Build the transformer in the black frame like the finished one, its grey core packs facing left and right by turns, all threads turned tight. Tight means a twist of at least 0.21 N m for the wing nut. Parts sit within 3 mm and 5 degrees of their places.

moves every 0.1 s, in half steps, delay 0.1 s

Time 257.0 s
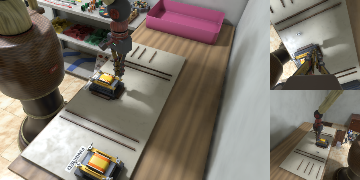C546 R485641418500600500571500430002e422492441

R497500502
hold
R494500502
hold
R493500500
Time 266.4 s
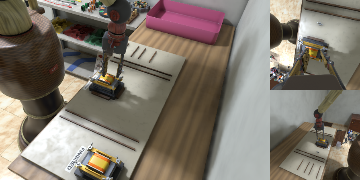C546 R476641416486599502598514485045e422492440

R528496524
R535498530
R531500528
R520506518
R504512502
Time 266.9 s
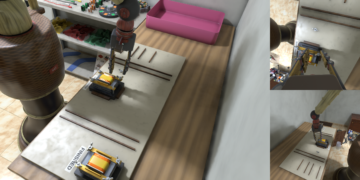C546 R484641422486599502598514485045e426494442

R493510478
R489500459
R481496455
R472496459
R465496477
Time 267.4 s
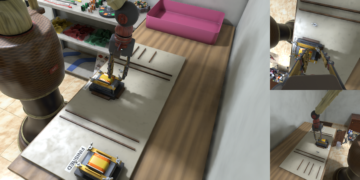C546 R482643415486599503598514485045e427495439

R466496496
R476496514
R486496522
R493490514
R500482507
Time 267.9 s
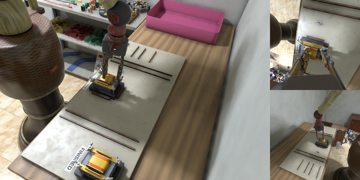C546 R476643416487599502598514485045e423493439

R515482512
R527490523
R533498528
R532502526
R520508515
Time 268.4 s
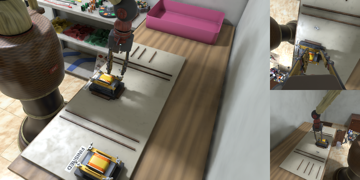C546 R482641421486599502598514485045e425493442

R504512502
R493508478
R489500459
R481496455
R473496460
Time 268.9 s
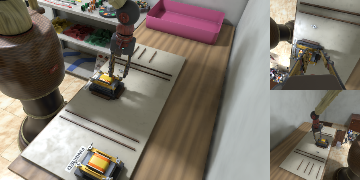C546 R483643417486599503598514485045e427496440

R465496477
R464496497
R475498512
R485496520
R494490516
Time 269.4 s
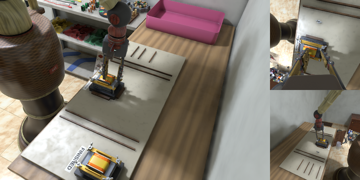C546 R476643415487599502598513485045e423493438

R500482507
R515482512
R527490523
R533498528
R532502526
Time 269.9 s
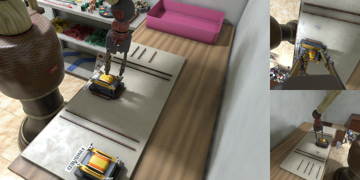C546 R480641420486599502598514485045e424493441

R521506517
R504512502
R493508478
R489500459
R481496455
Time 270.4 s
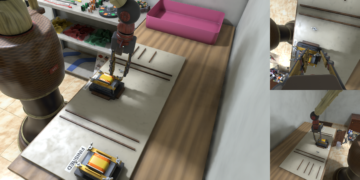C546 R484643420486599502598514485045e428495441

R473496460
R465496477
R464496497
R475498512
R486496519
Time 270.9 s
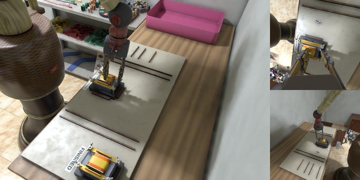C546 R477643414487599503598513485045e424494438

R493490514
R497482507
R498484501
hold
hold
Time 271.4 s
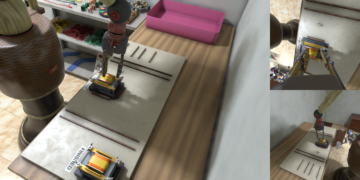C546 R476641416486599502598514485045e422492440

hold
R514496510
R528496524
R535498530
R531500528
